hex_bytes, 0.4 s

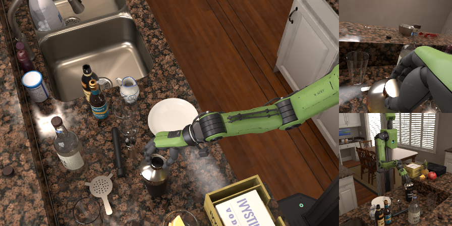R -54 1184 555, -33 89 -32, -93 -24 29, 33, tips 15 23 124, 24 70 125, 6 71 125, -10 43 56. Camera 2318, -1 85 53, 100 1 0

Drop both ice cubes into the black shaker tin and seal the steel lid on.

7FA84186C9387258B7D03800800800800800800800800800800800800
